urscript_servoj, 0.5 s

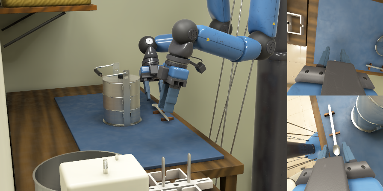R joints 3 -16 103 35 -86 -89, 345 -103 61, 5 57 -82, 99 -10 -1, 46. L joints 16 -3 112 4 -94 -15, 454 304 145, 26 0 -97, 0 -100 0, 36. Torso joints 843. Base. Camera 905 1519 523, -29 -92 -26, -95 30 -1
servoj([0.0559, -0.2718, 1.7939, 0.6093, -1.5092, -1.5590]) # right
rq_move(129) # right
servoj([0.2733, -0.0594, 1.9606, 0.0699, -1.6466, -0.2634]) # left
rq_move(157) # left
set_torso([0.843])
set_base([0.000, 0.000, 0.0000])

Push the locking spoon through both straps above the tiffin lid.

servoj([0.0715, -0.2549, 1.6843, 0.6236, -1.4418, -1.6377]) # right
set_base([0.000, 0.000, 0.0001])
